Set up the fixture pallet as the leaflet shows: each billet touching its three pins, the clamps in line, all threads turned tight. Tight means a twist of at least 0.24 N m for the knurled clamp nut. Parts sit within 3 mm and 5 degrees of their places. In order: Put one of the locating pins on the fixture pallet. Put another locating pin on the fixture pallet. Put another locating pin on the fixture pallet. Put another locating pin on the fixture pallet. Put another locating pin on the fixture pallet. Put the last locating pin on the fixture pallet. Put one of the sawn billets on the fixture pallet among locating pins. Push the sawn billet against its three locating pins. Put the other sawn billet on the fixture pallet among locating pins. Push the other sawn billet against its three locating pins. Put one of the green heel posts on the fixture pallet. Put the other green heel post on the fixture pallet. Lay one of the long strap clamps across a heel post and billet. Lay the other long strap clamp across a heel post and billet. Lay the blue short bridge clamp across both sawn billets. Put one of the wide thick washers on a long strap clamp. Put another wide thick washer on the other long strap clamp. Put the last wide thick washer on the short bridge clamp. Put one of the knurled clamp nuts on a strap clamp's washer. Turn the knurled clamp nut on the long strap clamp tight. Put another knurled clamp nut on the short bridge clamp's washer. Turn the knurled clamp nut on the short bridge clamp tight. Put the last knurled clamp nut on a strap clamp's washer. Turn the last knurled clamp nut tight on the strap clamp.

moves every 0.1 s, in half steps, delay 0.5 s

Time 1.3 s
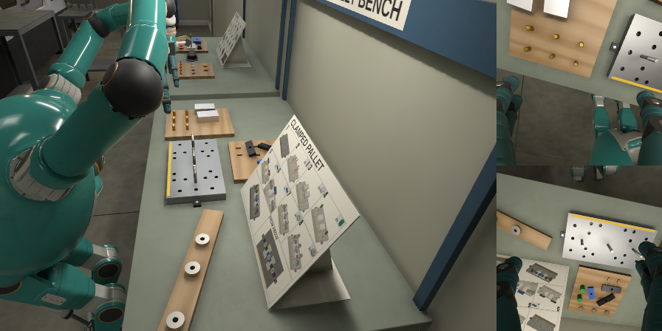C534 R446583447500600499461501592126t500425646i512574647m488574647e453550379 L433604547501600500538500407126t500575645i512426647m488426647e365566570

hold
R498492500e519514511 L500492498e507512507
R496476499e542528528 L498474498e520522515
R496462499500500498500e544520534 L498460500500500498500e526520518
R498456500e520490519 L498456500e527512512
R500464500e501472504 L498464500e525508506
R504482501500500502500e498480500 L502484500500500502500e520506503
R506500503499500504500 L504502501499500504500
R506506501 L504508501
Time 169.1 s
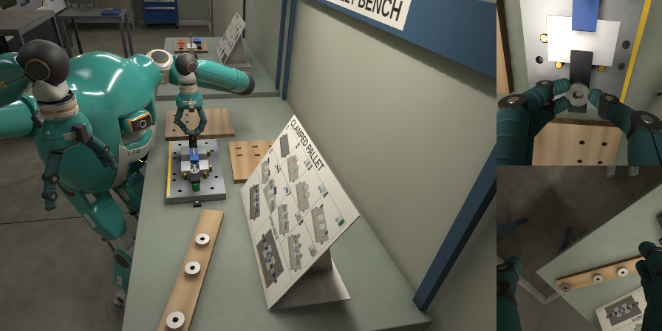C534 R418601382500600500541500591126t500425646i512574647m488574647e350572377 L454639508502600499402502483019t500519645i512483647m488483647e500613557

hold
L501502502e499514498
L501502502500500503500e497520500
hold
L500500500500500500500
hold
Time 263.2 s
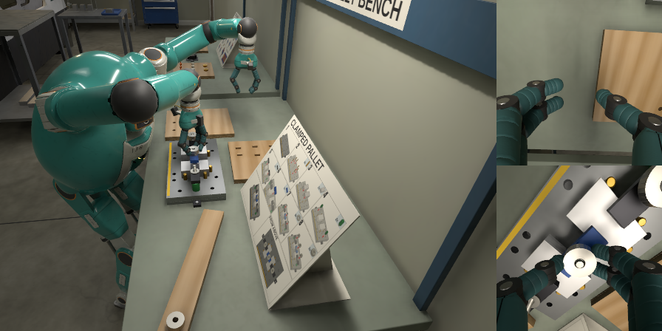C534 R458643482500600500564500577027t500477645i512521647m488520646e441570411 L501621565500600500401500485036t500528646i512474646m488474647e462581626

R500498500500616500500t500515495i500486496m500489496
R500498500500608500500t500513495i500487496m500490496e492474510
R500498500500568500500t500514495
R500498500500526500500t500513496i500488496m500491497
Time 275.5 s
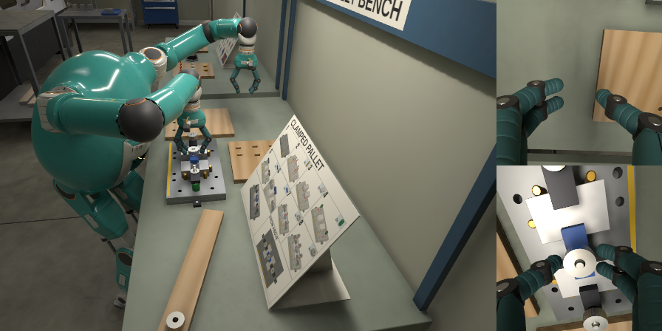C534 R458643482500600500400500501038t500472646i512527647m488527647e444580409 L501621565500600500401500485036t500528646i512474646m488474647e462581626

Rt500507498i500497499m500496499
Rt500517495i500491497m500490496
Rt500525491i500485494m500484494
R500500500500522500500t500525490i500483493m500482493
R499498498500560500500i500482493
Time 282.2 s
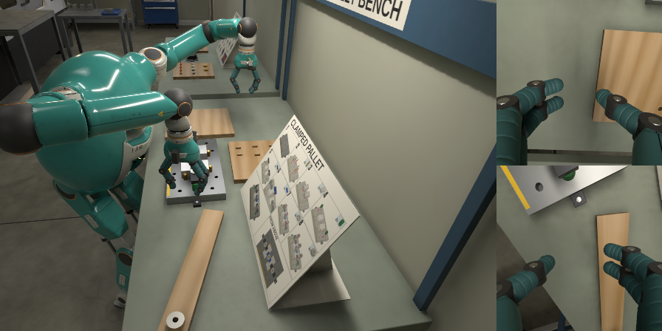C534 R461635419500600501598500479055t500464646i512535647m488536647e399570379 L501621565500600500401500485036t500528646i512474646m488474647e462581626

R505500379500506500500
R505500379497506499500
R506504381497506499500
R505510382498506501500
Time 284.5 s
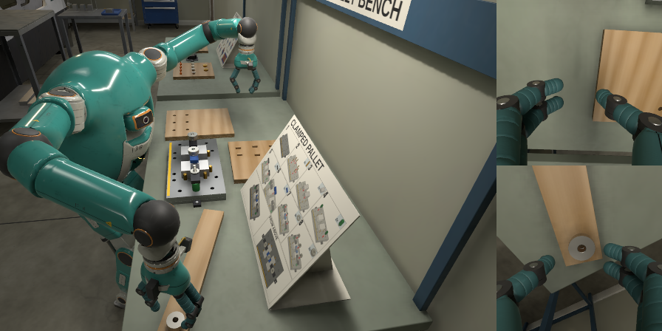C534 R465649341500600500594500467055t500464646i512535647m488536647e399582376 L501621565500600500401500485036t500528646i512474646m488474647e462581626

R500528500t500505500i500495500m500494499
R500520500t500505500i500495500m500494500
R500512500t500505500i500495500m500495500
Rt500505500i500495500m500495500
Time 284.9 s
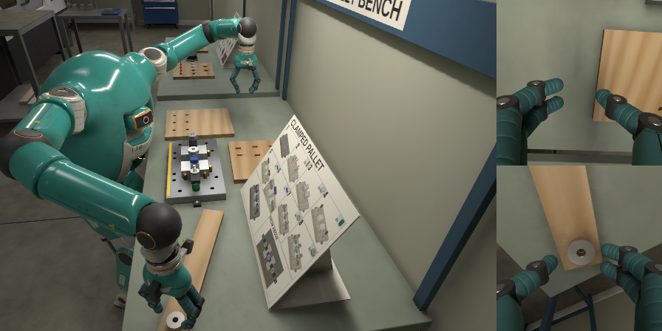C534 R465651342500600500594500467047t500468646i512531647m488531647e400583376 L501621565500600500401500485036t500528646i512474646m488474647e462581626

Rt500505500i500495500m500495500
Rt500503500i500495500m500500499
Ri500499500m500499500
Rt500507498i500496499m500495499
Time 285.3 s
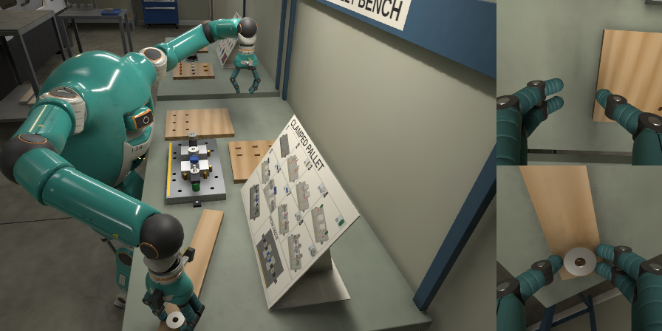C534 R465657342500600500594500467033t500474646i512525647m488524647e401585376 L501621565500600500401500485036t500528646i512474646m488474647e462581626

Rt500511496i500493498m500491498
Rt500512496i500492497m500490497
Rt500509497i500493498m500492498
hold
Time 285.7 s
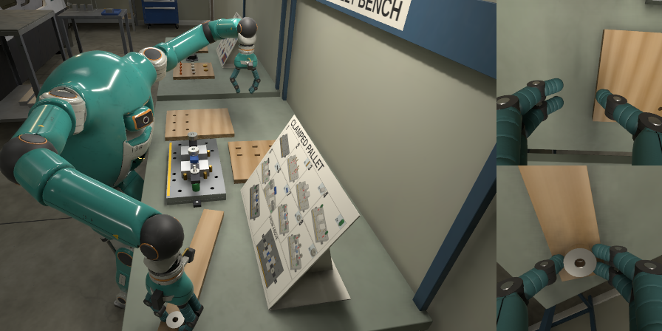C534 R465657342500600500594500467030t500476646i512522647m488523647e401585376 L501621565500600500401500485036t500528646i512474646m488474647e462581626

R500498500
R500486500
R500466500500496500500
R500438507500472500500
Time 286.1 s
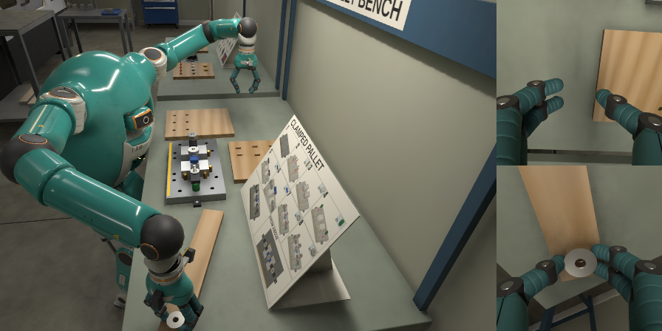C534 R466657342500600500594500467027t500477645i512521646m488522647e401585376 L501621565500600500401500485036t500528646i512474646m488474647e462581626

R499418517500444500500
R499414543500422500500t500510496i500492497m500491497e478462502
R499424571501412502500t500512496m500490497e469464503
R498448593501408502500t500513496i500490497m500489497e468472501
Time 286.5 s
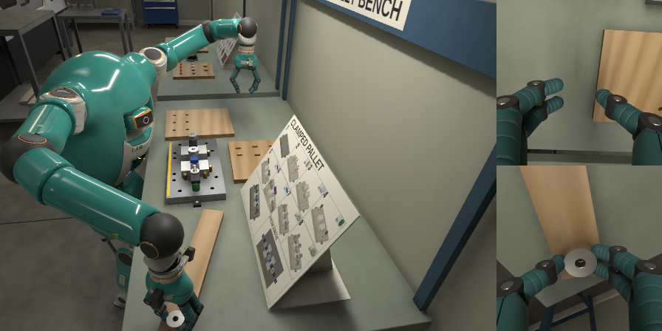C534 R466654342500600500595500468027t500477645i512521647m488522647e400584376 L501621565500600500401500485036t500528646i512474646m488474647e462581626

R499474604500408500500i500491497
R498490612500406500500
R497496613501408502500
R497500613501408502500
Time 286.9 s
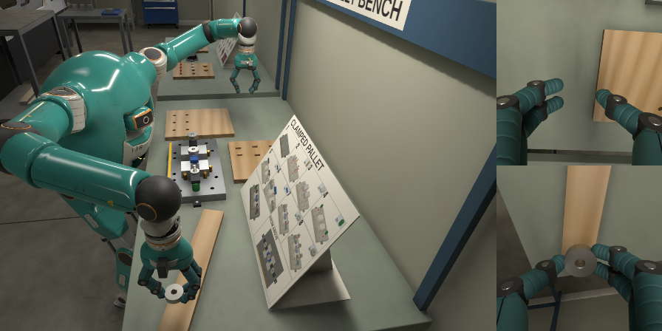C534 R465638349500600500599500511027t500477645i512521646m488522647e397579376 L501621565500600500401500485036t500528646i512474646m488474647e462581626

R498500614501408502500
R499500613501408502500e515492505
R499500613503406501500e523492507
R498498614503406501500e531494509
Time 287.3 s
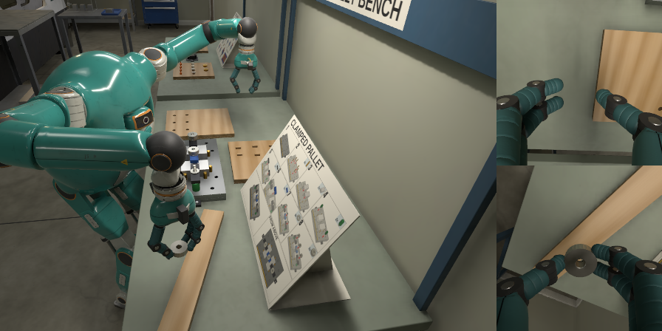C534 R465633371501600499569500572027t500478645i512521646m488521647e391575376 L501621565500600500401500485036t500528646i512474646m488474647e462581626

R498500614501408502500e537494510
R498500614500408500500e547492516
R498500614500408500500e554494519
R498498614502408499500e560494524
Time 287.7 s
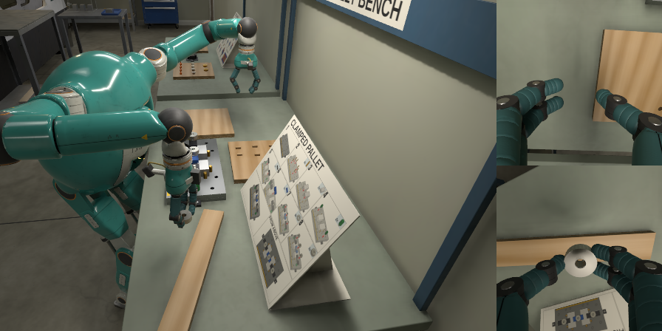C534 R464633395500600499507501600027t500478645i512521646m488521647e392574376 L501621565500600500401500485036t500528646i512474646m488474647e462581626

R498500614503408501500e567498529
R498502614501408502500e574498536
R497504610500410500500e575500541
R497510594500422500500e566506539
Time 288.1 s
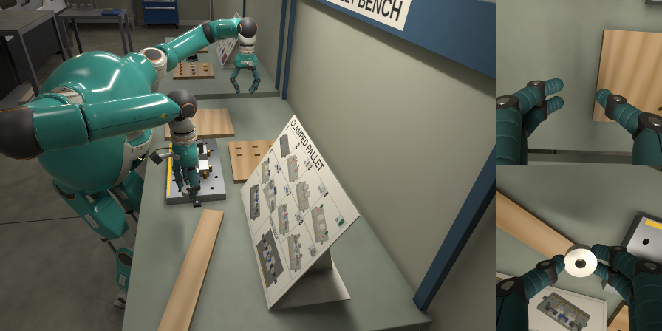C534 R463633420500600499442501581027t500478645i512521646m488521647e400573379 L501621565500600500401500485036t500528646i512474646m488474647e462581626

R498512569500440500500e552506534
R497512537503466501500e525504518
R498504513e509504506
Re497498499
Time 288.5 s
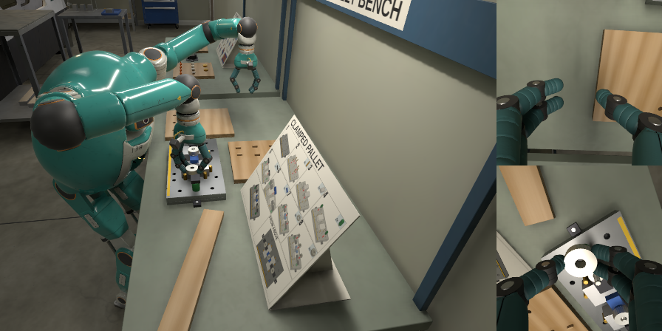C534 R463634444500600499403500526027t500478645i512521646m488521647e414572385 L501621565500600500401500485036t500528646i512474646m488474647e462581626

hold
hold
hold
R500504500
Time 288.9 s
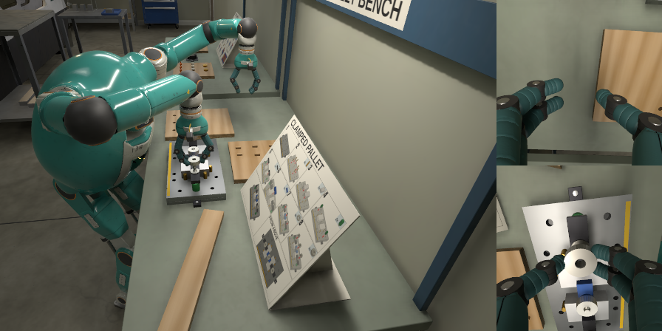C534 R462636456500600500401500489027t500478645i512521646m488521647e425573392 L501621565500600500401500485036t500528646i512474646m488474647e462581626

R500510500
R498512501
R498510501
R498510501
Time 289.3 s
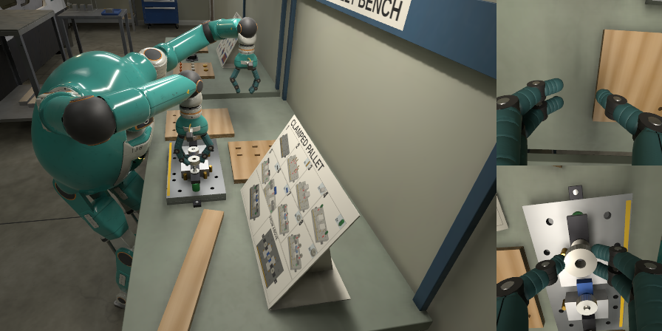C534 R462636456500600500401500489027t500478645i512521646m488521647e425572392 L501621565500600500401500485036t500528646i512474646m488474647e462581626

R500512500
R500510500
R500510500
R500510500
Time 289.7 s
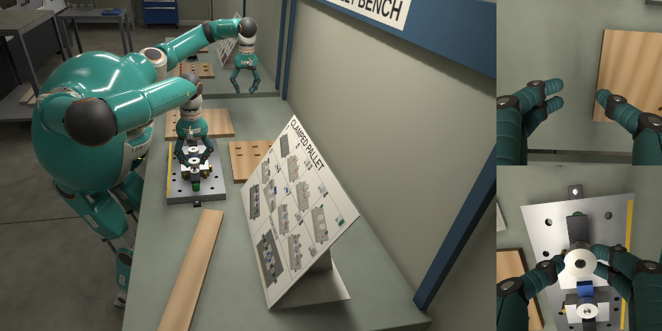C534 R462638456500600500401500489027t500478645i512521646m488521647e425573392 L501621565500600500401500485036t500528646i512474646m488474647e462581626

R500510500
R500510500
R500508500
R500500500
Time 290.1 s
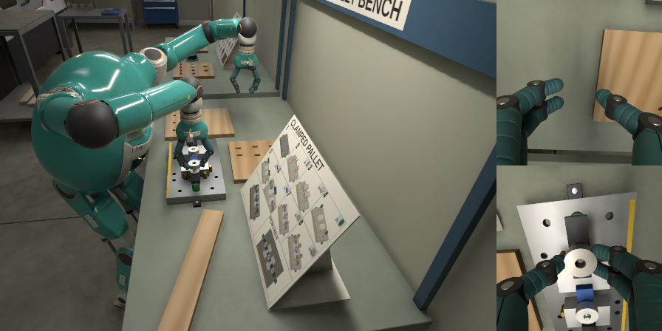C534 R462640456500600500401500489027t500478645i512521646m488521647e426574392 L501621565500600500401500485036t500528646i512474646m488474647e462581626

hold
hold
hold
hold
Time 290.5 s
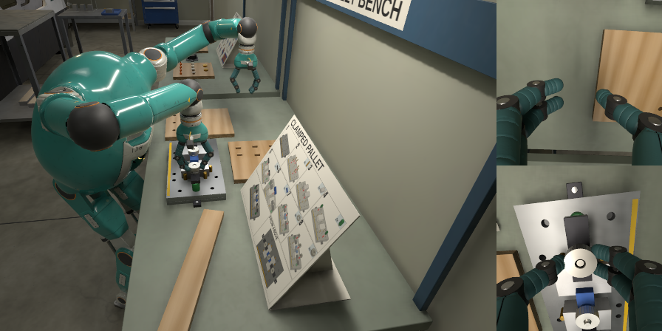C534 R462642457500600501401500489026t500477645i512521646m488521647e426575392 L501621565500600500401500485036t500528646i512474646m488474647e462581626

hold
R502500499500522500500
R501500497498550501500t500517493i500487496m500486495
R501500497498580501500t500518493m500485495
R501500497500602500500t500519493i500486496m500484494e498488501
R498500497500614500500t500518493
R498500497500616500500e492480503
R498500497500616500500
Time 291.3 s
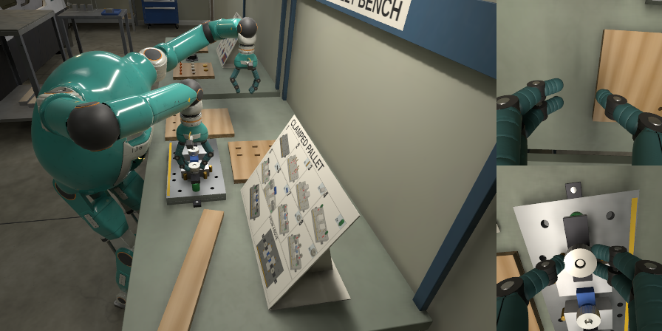C534 R462642457500600501400500495026t500478645i512521646m488521647e426575392 L501621565500600500401500485036t500528646i512474646m488474647e462581626

R498500497500616500500
R498500497500616500500e498490504
R496500498500618500500
R497500499500616500500e497482507
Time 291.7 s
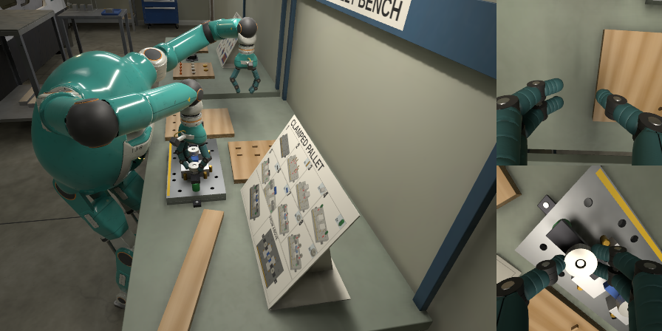C534 R462642456500600500420500561026t500478645i512521646m488521646e426574392 L501621565500600500401500485036t500528646i512474646m488474647e462581626

R497500499501616502500
R497500499501616502500
R497500499500616500500e497484507
R498500501500616500500
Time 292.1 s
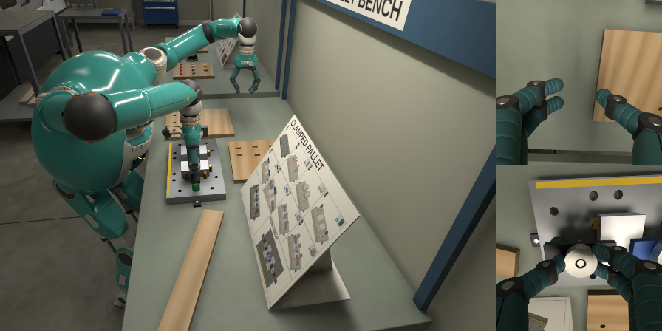C534 R462642456500600500504500600026t500478645i512521646m488521646e425570393 L501621565500600500401500485036t500528646i512474646m488474647e462581626

R498500501500618500500e498482508
R498500501501616502500
R498500501501616502500e499482510
R498500501500616500500
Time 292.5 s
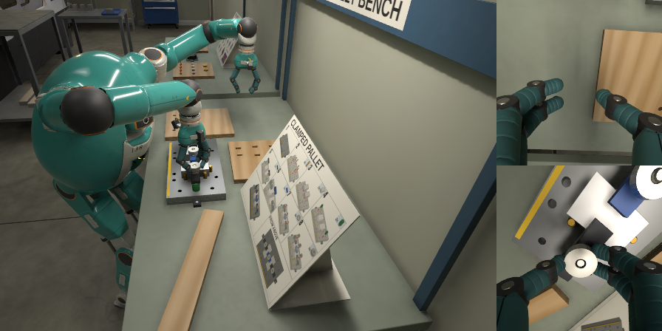C534 R461642456500600501571500570026t500478645i512521646m488521646e425568393 L501621565500600500401500485036t500528646i512474646m488474647e462581626

R501500502500616500500
R501500502500616500500e499482510
R501500502500608500500
R500500500500568500500
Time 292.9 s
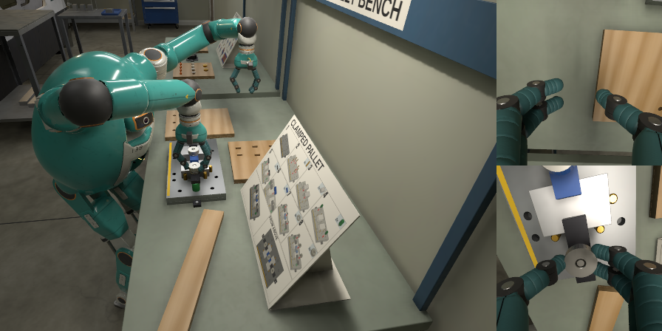C534 R461642457500600500600500492026t500478645i512521646m488521646e424564395 L501621565500600500401500485036t500528646i512474646m488474647e462581626

hold
hold
R500500500500500500500
hold
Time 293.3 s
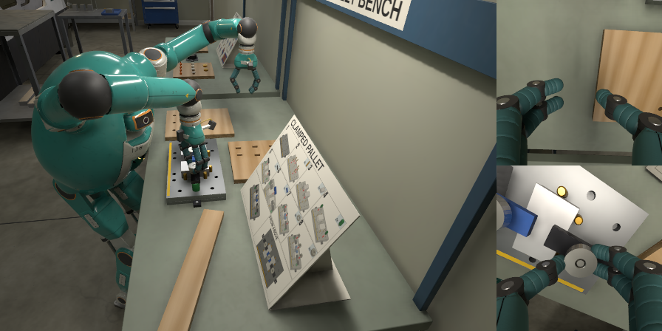C534 R461642457500600500559500419026t500478645i512521646m488521646e424561397 L501621565500600500401500485036t500528646i512474646m488474647e462581626

Rt500514495i500489496m500488496
Rt500505499i500496499m500496499
R500500500500494500500t500499500i500501500m500501500
R500500500500476500500t500498500i500502500m500502500
R500500500500454500500t500497500i500503500m500503500e501504497
R499500498500426500500t500496500i500504500m500504500
R497500499500402500500
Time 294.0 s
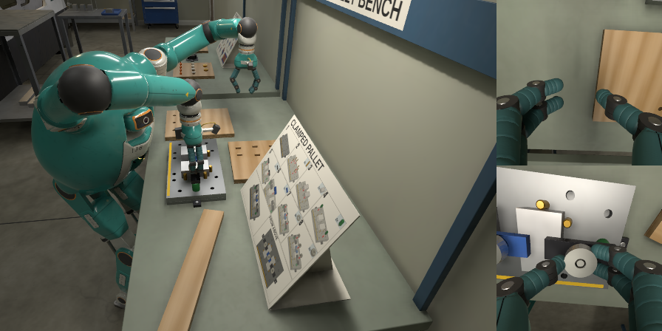C534 R461642457500600500532500405026t500478645i512521646m488521646e424559398 L501621565500600500401500485036t500528646i512474646m488474647e462581626

R497502499500390500500e500514493
R499500498500388500500
R499500498500388500500i500501500m500501500
R501500497500388500500e501512494
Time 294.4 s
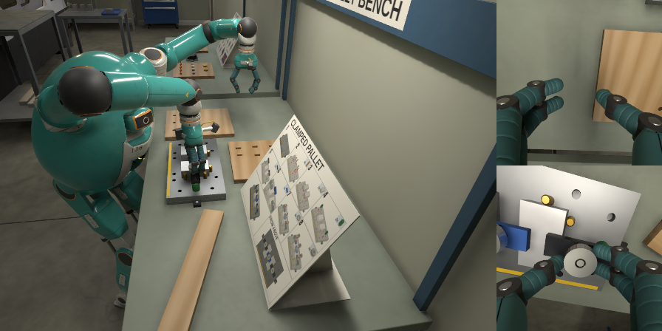C534 R461642457500600500554500416033t500474646i512524647m488524647e424561397 L501621565500600500401500485036t500528646i512474646m488474647e462581626

R501500497498388501500
R502500499500388500500
R502502499500388500500
R501500497500390500500e502514496
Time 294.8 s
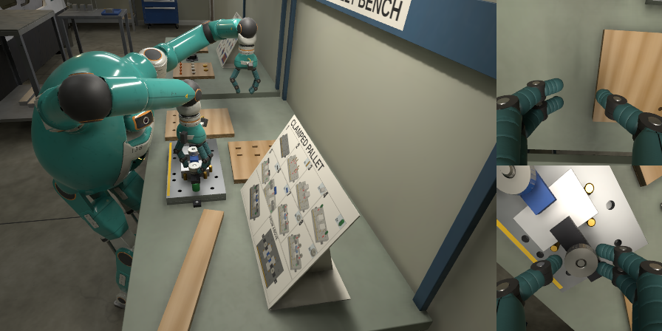C534 R461642457500600500596500471038t500472646i512527647m488527647e424563395 L501621565500600500401500485036t500528646i512474646m488474647e462581626

R502500499500390500500
R502500499500388500500
R502500499500388500500e503512498
R503500501499388498500
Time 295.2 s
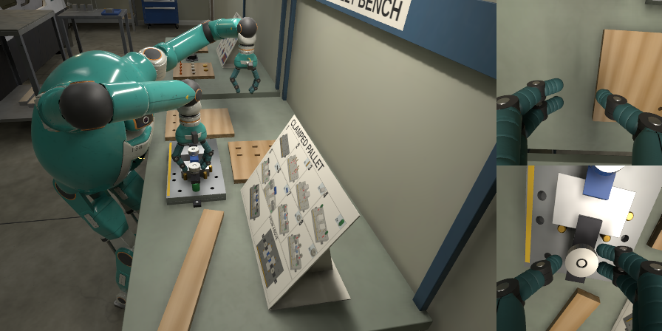C534 R461642456500600500586500551038t500472646i512527647m488527647e424567394 L501621565500600500401500485036t500528646i512474646m488474647e462581626

R503500501499388498500
R501500502500388500500e502508499
R501500502500388500500
R501498502500388500500
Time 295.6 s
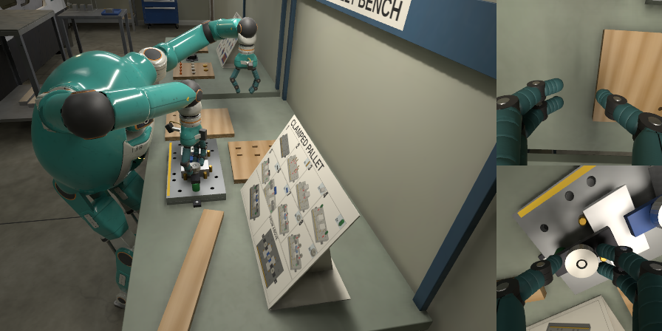C534 R461642456499600500521500598038t500472646i512527647m488527647e425570393 L501621565500600500401500485036t500528646i512474646m488474647e462581626

R501500502500388500500
R501502502500388500500e504510500
R501500502500388500500
R499500503500396500500
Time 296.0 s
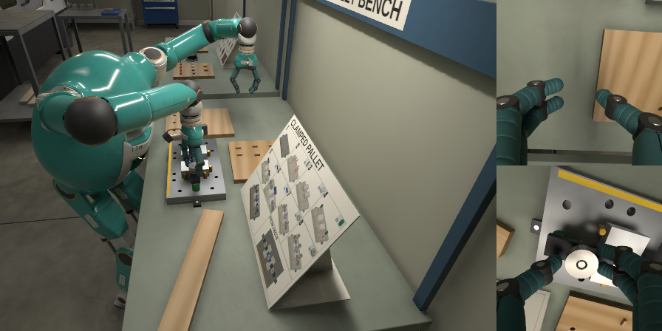C534 R462642456500600500443500582038t500472646i512527647m488527647e426572392 L501621565500600500401500485036t500528646i512474646m488474647e462581626

R499500503500434500500
hold
hold
hold
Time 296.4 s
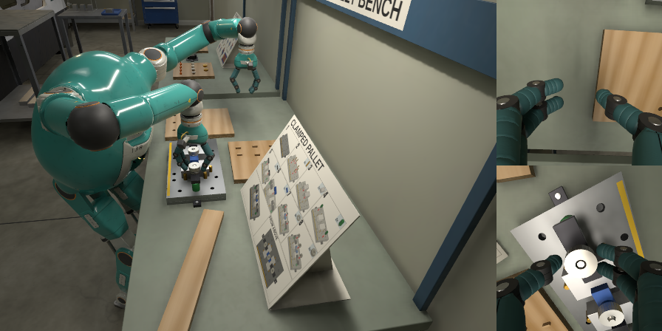C534 R462642456499600500401499513038t500472646i512527647m488527647e426575392 L501621565500600500401500485036t500528646i512474646m488474647e462581626

Rt500505500i500495500m500495500
hold
Rt500505500i500495500m500495500
Ri500495500m500495500
